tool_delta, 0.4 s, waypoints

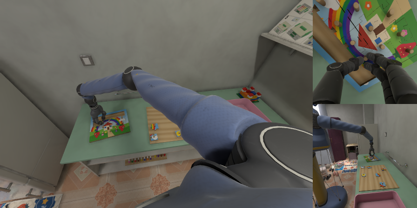R -480 866 643, 0 100 0, -38 0 -93, 2, tips 0 -14 176, 15 13 178, -15 7 176. Base. Head -31 45. Camera 901, 0 71 70, 100 0 0

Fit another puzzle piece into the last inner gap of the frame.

R500500501500500500533t500481500i500519500m500518501 B500500500
